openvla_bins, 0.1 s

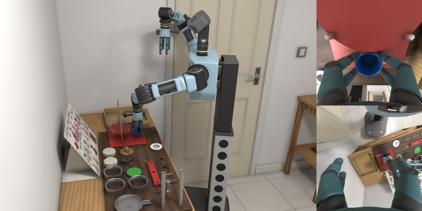R 41 -345 1857, -1 92 40, -13 40 -91, 112, tips 19 -66 131, 19 66 131, -19 66 131, -19 -66 131. L -131 157 1899, -1 92 40, -22 -39 89, 41, tips 19 27 130, 19 -30 131, -19 -29 131, -19 28 131. Base. Camera 967, 1 -92 -40

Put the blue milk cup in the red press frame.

128 128 128 128 128 128 255 128 128 128 128 128 128 128 128 128 128 128 128 128 128 128 128 128 128 91 128 137 130 128 114 131 128 114 132 128 142 132 128 128 128
